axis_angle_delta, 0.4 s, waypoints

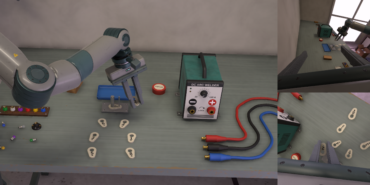R 518 -649 91, 19 -21 -96, -90 35 -25, 21. L 508 -62 313, 32 -87 -37, -83 -45 34, 128. Camera -372 -1409 964, 62 53 -58, 66 -75 3

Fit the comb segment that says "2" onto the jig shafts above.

right position: 1.2 5.3 0.0; rotation: -0.19 0.15 0.97 35.3; gripper: 1.6
left position: 0.0 0.0 0.0; rotation: -0.57 -0.79 0.20 0.1
